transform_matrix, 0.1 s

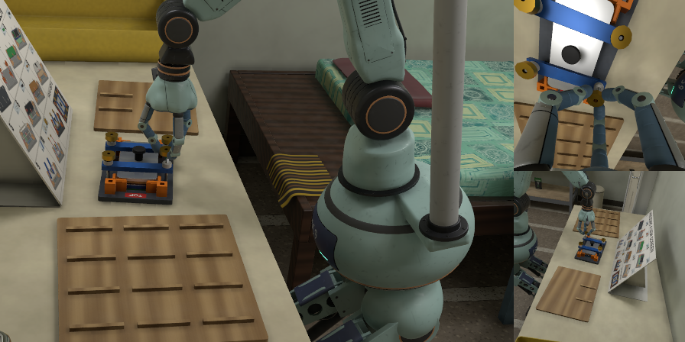R 363 -26 88, 0 -1 -100, -94 33 -1, 19, tips 0 -20 146, 10 6 143, -18 10 146. Base. Camera 607 1414 837, -25 -85 -47, -97 23 11
matrix: -0.330 -0.944 0.004 0.363 -0.944 0.330 -0.008 -0.026 0.006 -0.007 -1.000 0.088; gripper: 0.019; thumb: 0.000 -0.020 0.146; index: 0.010 0.006 0.143; middle: -0.018 0.010 0.146
base: 0.000 0.000 0.000

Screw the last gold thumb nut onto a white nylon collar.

matrix: -0.320 -0.948 0.001 0.364 -0.948 0.320 -0.003 -0.023 0.002 -0.002 -1.000 0.084; gripper: 0.004; thumb: 0.000 -0.012 0.143; index: 0.009 0.005 0.142; middle: -0.010 0.001 0.142
